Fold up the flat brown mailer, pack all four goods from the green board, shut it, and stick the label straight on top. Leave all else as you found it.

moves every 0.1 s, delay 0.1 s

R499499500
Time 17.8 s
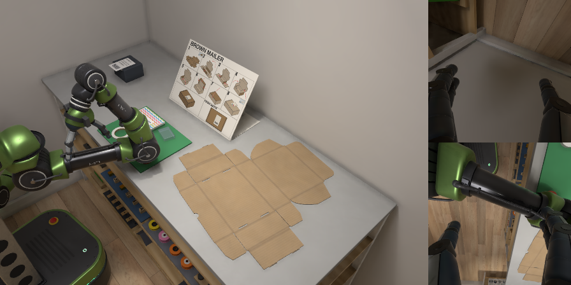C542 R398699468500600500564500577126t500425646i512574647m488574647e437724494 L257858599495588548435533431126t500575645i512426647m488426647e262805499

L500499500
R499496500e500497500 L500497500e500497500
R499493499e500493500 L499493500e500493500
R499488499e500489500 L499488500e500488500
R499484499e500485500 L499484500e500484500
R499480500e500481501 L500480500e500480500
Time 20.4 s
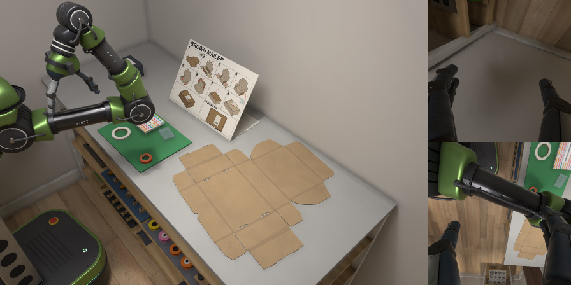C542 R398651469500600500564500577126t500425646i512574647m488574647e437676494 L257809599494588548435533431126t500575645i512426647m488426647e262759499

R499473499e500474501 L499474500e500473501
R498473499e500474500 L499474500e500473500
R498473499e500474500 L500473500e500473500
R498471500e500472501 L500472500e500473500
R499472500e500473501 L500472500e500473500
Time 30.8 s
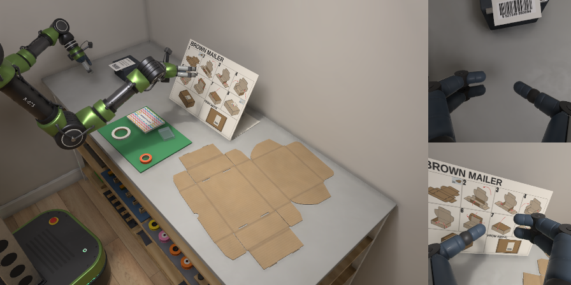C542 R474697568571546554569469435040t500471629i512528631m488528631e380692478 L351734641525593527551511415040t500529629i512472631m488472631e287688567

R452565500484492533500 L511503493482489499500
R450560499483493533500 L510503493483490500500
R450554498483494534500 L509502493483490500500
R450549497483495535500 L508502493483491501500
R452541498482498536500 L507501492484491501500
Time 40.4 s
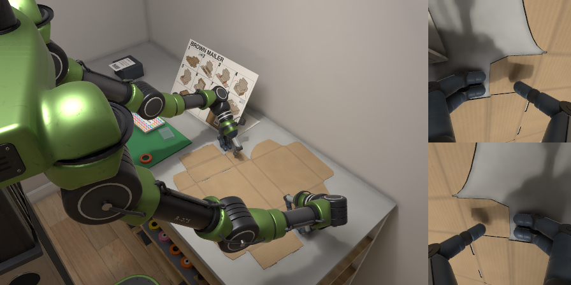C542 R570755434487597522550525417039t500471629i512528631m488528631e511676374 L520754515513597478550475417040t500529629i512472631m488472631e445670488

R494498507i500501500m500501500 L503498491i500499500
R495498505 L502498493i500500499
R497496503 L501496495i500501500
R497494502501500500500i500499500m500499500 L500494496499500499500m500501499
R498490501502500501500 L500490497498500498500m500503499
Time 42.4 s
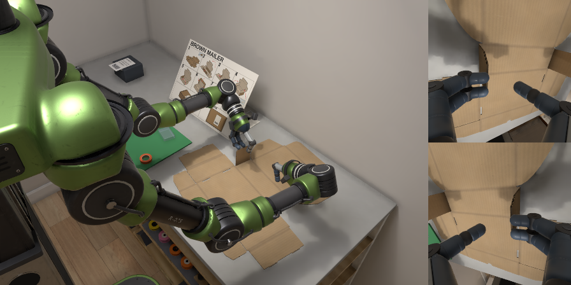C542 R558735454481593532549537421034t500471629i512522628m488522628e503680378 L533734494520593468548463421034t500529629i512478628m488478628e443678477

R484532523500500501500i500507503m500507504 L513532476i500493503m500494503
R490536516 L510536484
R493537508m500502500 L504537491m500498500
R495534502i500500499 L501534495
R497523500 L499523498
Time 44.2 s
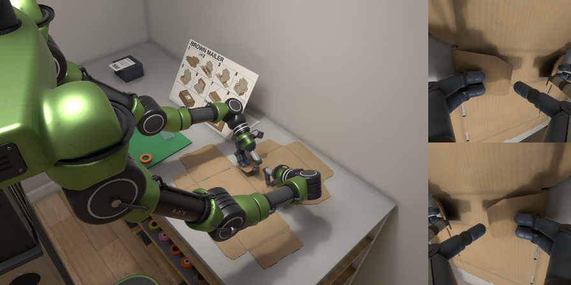C542 R554746460481593532548537421042t500471629i512529632m488530632e503679382 L536746489520593468549462421040t500529629i512471631m488472631e446677475

R510470479i500499499m500498499 L486470518i500501500
R512481477m500497499 L485481520
R513491478 L485491522
R513496479 L487496520
R509498485 L490498515
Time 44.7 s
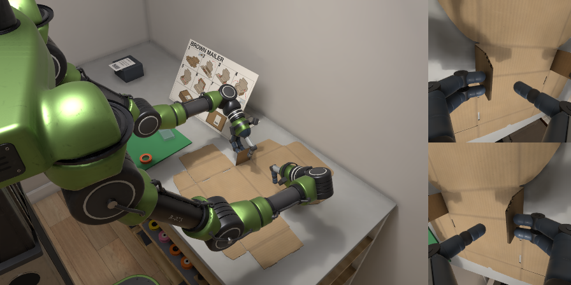C542 R559738452481593532549537421040t500471629i512528631m488528631e504680377 L531738497520593468549462421040t500529629i512472631m488472631e442678478

hold
hold
hold
hold
hold
hold
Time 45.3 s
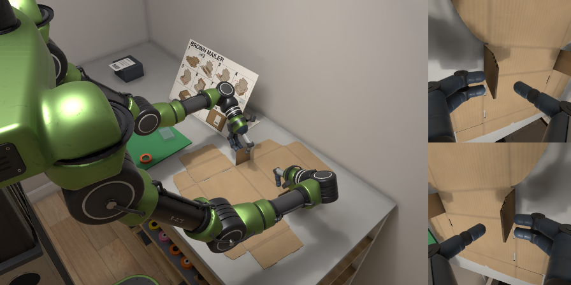C542 R560738450481593532549537421040t500471629i512528631m488528631e504680377 L530738499520593468549462421040t500529629i512472631m488472631e442678479

hold
L500500500
hold
hold
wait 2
R501504501489499498500t500508500i500492500m500491500 L500504500507502510500t500492501i500509500m500509500
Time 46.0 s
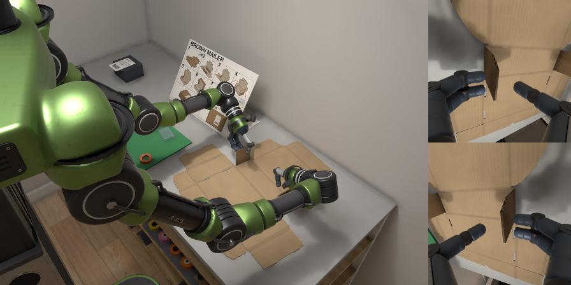C542 R560738450481593532549537421040t500471629i512528631m488528631e504680377 L530738499520593468549462421040t500529629i512472631m488472631e442677479

R502508501477497497500t500512500i500488500m500488500 L502508501513503519500t500489501i500512500m500512500
R504509501468497495500t500512500i500488500m500488500 L502508502518503527500t500488500i500512499m500512499
R505506499466498495500t500503499i500497499m500497499 L501506504519502528500t500497499i500502499m500502499
R503502498475499496500t500502500i500497500m500497500 L500502503515501521500t500493496i500506497m500505497
R501499498t500505500i500495500m500495500 Lt500495500i500505500m500505500
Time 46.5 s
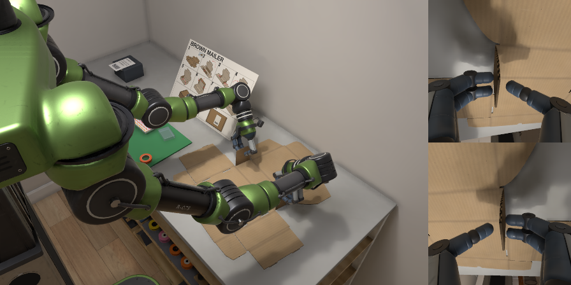C542 R562742449484599496552505415019t500482629i512517630m488517630e510671388 L530742501489599487553495415018t500518629i512483630m488483630e454668479

Rt500504500i500495500m500495500 Lt500496501i500504501m500504501
Rt500505500i500495500m500495500 Lt500497502i500503501m500503501
Rt500505500i500495500m500495500 Lt500496501i500504501m500504501
Ri500495500m500495500 Lt500495500i500505500m500505500
Rt500505500i500495500m500495500 Lt500495500i500505500m500505500
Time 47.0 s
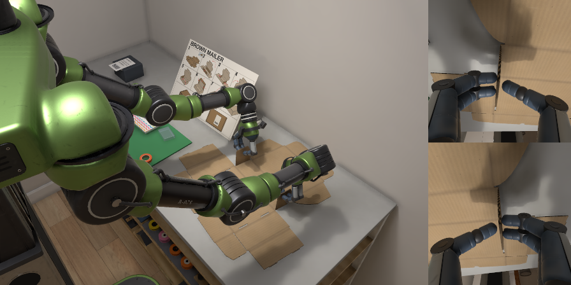C542 R562742449485599491552500415003t500489629i512510631m488510631e510669389 L530741501486599491553500415004t500510630i512490631m488489631e456667478

Rt500505500i500495500m500495500 Lt500495500i500505500m500505500
Rt500502499i500499499m500498499 Lt500500499i500501500m500505500
Rt500506495i500495496m500495496 Lt500496497i500503498m500503498
Rt500511491i500492494m500492494 Lt500491493i500507495m500506495
R499499499500500499500t500512491i500491494m500491494 L498500499501500499500t500486490i500510494m500509494
R497498499504500493500i500491495m500490495 L497499499505500493500
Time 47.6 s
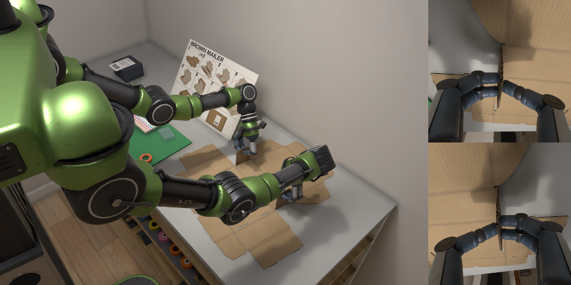C542 R562742449485599491552500415000t500492628i512507630m488507630e510670389 L530742501486599491553500415000t500508629i512492630m488492630e455667478

R495497498509500486500 L495498497509500486500t500488492m500509495
R492496496513500479500 L492496495513500479500
R488494493517500473500 L489494492516500474500
R485493491519500470500 L486494490518500470500i500510494
R483494490520500469500 L484494489519500468500
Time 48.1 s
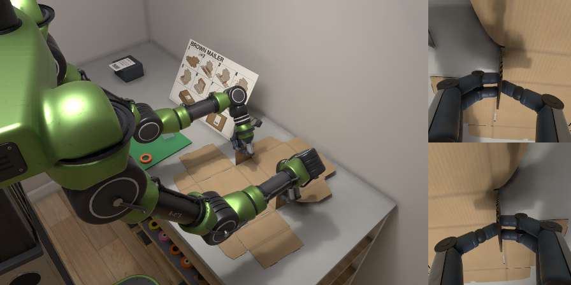C542 R561741448509599505552500415000t500492628i512507630m488507630e492687377 L529741501509599506553500415000t500507628i512492631m488492630e437686467

R482495489520500468500 L482495488520500468500
R481496489520500468500 L481496487520500468500
R481498488520500468500 L481498486520500468500
R482499487520500469500 L482499486519500468500
R482502486520500469500 L482502485519500469500
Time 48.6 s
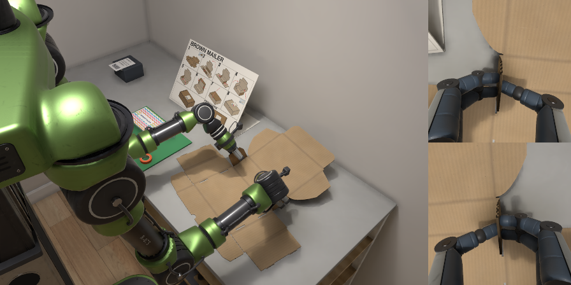C542 R555739444549582530553500415000t500492628i512507630m488507630e465698358 L523739497549582530552500415000t500507628i512492631m488492629e408698450

R483504486519500470500 L483504485519500469500
R484507485519500471500t500511493i500490494 L484506485518500470500
R486508485518500473500 L485508486517500472500
R487512485516501475500 L486512486515500475500
R489516485514501478500 L487516487514499478500
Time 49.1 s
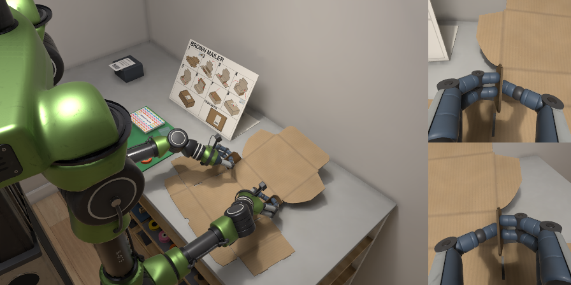C542 R549738440575546548553500415000t500492628i512507631m488507630e449699345 L518738491576546546552500414000t500507628i512492631m488491630e390699440

R492518486510501483500 L490517489510499483500
R497517489 L494516492
R503513495499501501500 L502512496499500500500
R510507502493500512500 L511507501492501511500
R516502507487500521500 L517502505486501521500
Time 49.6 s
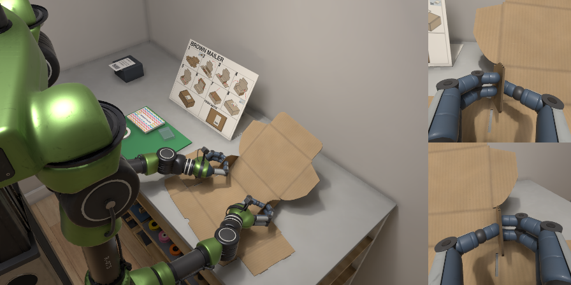C542 R547739435582528551553500415000t500493627i512508630m488506630e446699343 L515739488582527551553500415000t500507628i512492630m488489631e387699439

R521499510482500528500 L522498509481501529500
R524497510478500533500 L523496512479500534500
R524497509477501535500 L521495513478500535500
R523496507478502533500 L518494512480499533500
R518495506481502528500 L514494510483499528500
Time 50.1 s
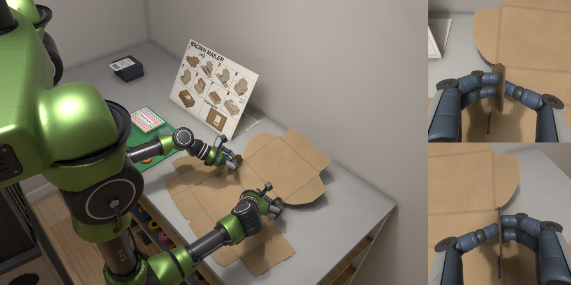C542 R555739439562568539554501416000t500492628i512507630m488507631e461699354 L523739491562569537551500414000t500507629i512492631m488490631e404699447

R513495504485501522500t500509494i500493496m500492495 L510495508486499522500t500491494i500508495m500508495
R507496503491500514500t500503498i500498498m500497498 L506496505491500514500t500497499i500503499m500502499
Rt500499500i500501500m500501500 Lt500501500i500499500m500499500
R500499500498500503500t500498500i500502500m500502500 Lt500503500i500498500m500497500
Rt500497500i500503500m500503500 Lt500504500i500497500m500496500
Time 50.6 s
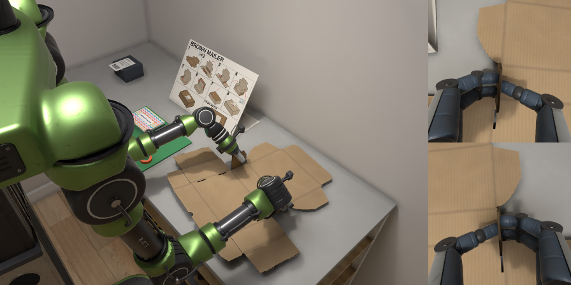C542 R559739441543586527553500415000t500491628i512509631m488508631e472697362 L526739493543586526552500415000t500508629i512491631m488490632e416696454

Rt500496500i500504500m500504500 Lt500504500i500496500m500495500
R500499500t500493501i500506500m500506500 Lt500506501i500495500m500496500
Rt500495501 Lt500505500m500497499
Lt500504500m500499499
Lt500502500
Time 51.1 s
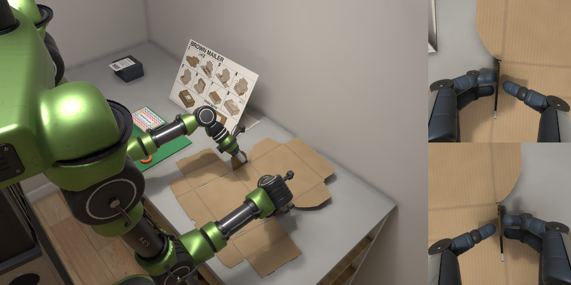C542 R559739441543587526552500415013t500484629i512515631m488514631e473697362 L526739493543587526552500415013t500515629i512485631m488485631e417696454

R498497498t500496500i500504500m500504500 L497497499499500500500t500504501i500496500m500497500
R492484492501500505500t500487500i500512500m500512499 L489484496496500502500t500512500i500488500m500488500
R487472482501500510500i500512500m500512500 L478472496491500504500t500512500i500488500m500488500
R491472465501499517500m500509500 L464473507485501507500
R499483449501498521500 L453484522481502509500t500504500
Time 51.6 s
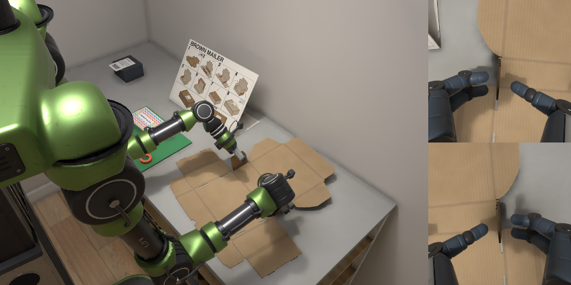C542 R556733436535590527552505415037t500472629i512526631m488526631e473697361 L521732493540590519552495415036t500527629i512474631m488474631e415696454

R508497437501497524500 L446497536478503510500
R513507431500497525500 L444507543477503511500
R513517431499496525500 L444517542478503512500
R510526434497496523500 L446526537480504512500
R503537443495496520500 L450537528484504513500
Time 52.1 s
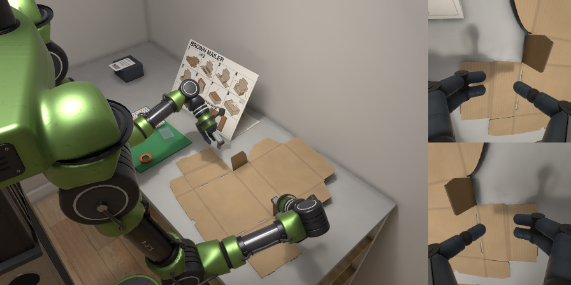C542 R559736410502596528551523417039t500471629i512528631m488527631e484694357 L499736507526596489550477417039t500528629i512472631m488472631e416694465

R498542454494496517500 L457542519488504513500
R496533470495497511500 L471533510493503510500
R497518484 L484518504
hold
L497501500500500501500
